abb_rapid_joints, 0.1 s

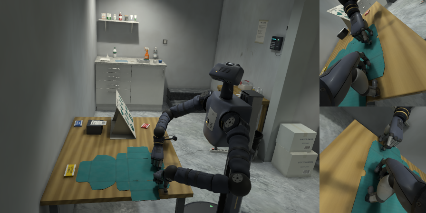R joints 52 31 -78 107 64 -54 -11, 414 22 -1, 1 1 -100, 14 99 1, 27, tips 16 18 106, 16 76 107, 6 43 75, -10 40 66, -21 39 60. L joints 36 65 -60 109 99 -46 -54, 420 201 1, 3 -13 -99, -21 97 -13, 28, tips 16 -17 107, 16 -76 107, 6 -43 75, -10 -40 66, -21 -39 60. Torso joints 650. Base. Camera 654 1284 861, -16 -93 -34, -99 14 8
T_ROB_R: MoveAbsJ [52.5,30.6,-77.8,107.4,63.6,-54.4,-11.1], vmax, fine, tool0;
T_ROB_R: g_MoveTo 26.9;
T_ROB_R: Set_thumb [16.2,17.8,106.4];
T_ROB_R: Set_index [16.2,76.1,107.2];
T_ROB_R: Set_middle [6.0,43.2,74.7];
T_ROB_R: Set_ring [-10.0,40.1,66.1];
T_ROB_R: Set_little [-21.1,39.0,59.8];
T_ROB_L: MoveAbsJ [36.4,64.9,-59.8,109.4,99.2,-46.2,-54.2], vmax, fine, tool0;
T_ROB_L: g_MoveTo 27.7;
T_ROB_L: Set_thumb [15.8,-17.3,106.6];
T_ROB_L: Set_index [16.1,-76.5,107.4];
T_ROB_L: Set_middle [6.0,-43.4,74.6];
T_ROB_L: Set_ring [-10.1,-40.1,65.8];
T_ROB_L: Set_little [-21.5,-38.6,60.0];
Set_torso [649.7];
Set_base [0.0,0.0,0.0];

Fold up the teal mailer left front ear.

T_ROB_R: MoveAbsJ [51.9,30.5,-78.0,106.5,63.9,-53.6,-12.0], vmax, fine, tool0;
T_ROB_R: g_MoveTo 28.9;
T_ROB_R: Set_thumb [16.2,15.8,107.4];
T_ROB_R: Set_index [16.2,77.2,108.2];
T_ROB_R: Set_middle [6.0,43.2,74.6];
T_ROB_R: Set_ring [-10.7,39.7,66.5];
T_ROB_R: Set_little [-20.8,39.1,59.8];
T_ROB_L: MoveAbsJ [36.6,63.6,-60.3,109.0,97.9,-46.1,-53.1], vmax, fine, tool0;
T_ROB_L: g_MoveTo 27.2;
T_ROB_L: Set_thumb [16.0,-17.8,106.2];
T_ROB_L: Set_index [16.1,-76.4,107.2];
T_ROB_L: Set_middle [5.8,-43.4,75.4];
T_ROB_L: Set_ring [-10.2,-40.2,65.7];
T_ROB_L: Set_little [-21.4,-39.1,60.0];
